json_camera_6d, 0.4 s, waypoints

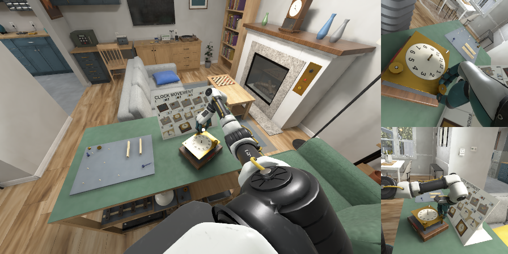R 80 18 816, 0 69 72, -86 36 -35, 21, tips 14 26 125, 24 61 126, 7 62 126, -10 40 66, -21 39 59. Base. Head -35 46. Camera 698, 0 -69 -72
{"arm": {"position": [0.080, 0.018, 0.816], "rotation": [0.503, 0.621, -0.601, -0.865, 0.362, -0.349], "gripper": 0.021, "thumb": [0.014, 0.026, 0.125], "index": [0.024, 0.061, 0.126], "middle": [0.007, 0.062, 0.126], "ring": [-0.010, 0.040, 0.066], "little": [-0.021, 0.039, 0.059]}, "base": [0.000, 0.000, 0.000], "head": [-0.619, 0.800]}

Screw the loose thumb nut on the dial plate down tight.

{"arm": {"position": [0.082, 0.017, 0.817], "rotation": [-0.101, 0.715, -0.692, -0.995, -0.067, 0.076], "gripper": 0.003, "thumb": [0.016, 0.040, 0.121], "index": [0.022, 0.055, 0.123], "middle": [0.006, 0.055, 0.123], "ring": [-0.010, 0.040, 0.063], "little": [-0.020, 0.039, 0.056]}, "base": [0.000, 0.000, 0.000], "head": [-0.618, 0.800]}
